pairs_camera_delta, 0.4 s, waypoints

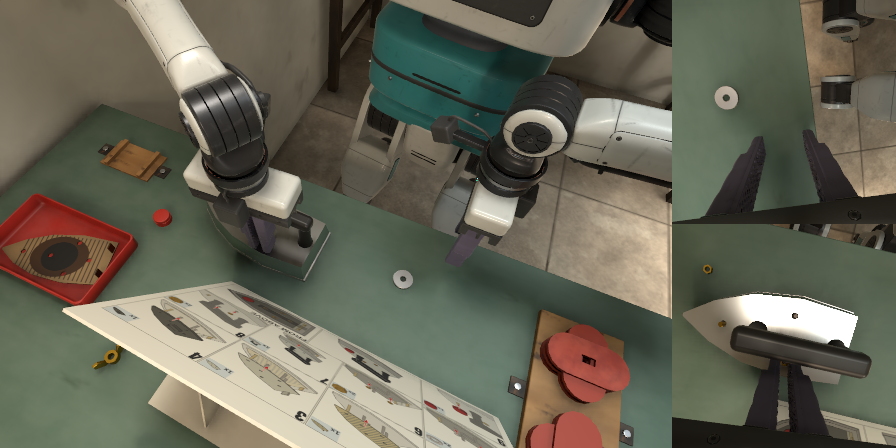R -111 24 596, -2 48 88, 94 31 -15, 10. L 189 30 607, -4 52 85, 41 -77 49, 46. Base. Camera 580, 4 -52 -86

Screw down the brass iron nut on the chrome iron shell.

R: position x=-2 y=-2 z=+1 rotation rx=-1.2 ry=+13.9 rz=+23.7 grip=+15 | L: position x=+0 y=+0 z=+0 rotation rx=-0.3 ry=-0.7 rz=+0.4 | base forward=+0 left=+0 turn_left=+0.0
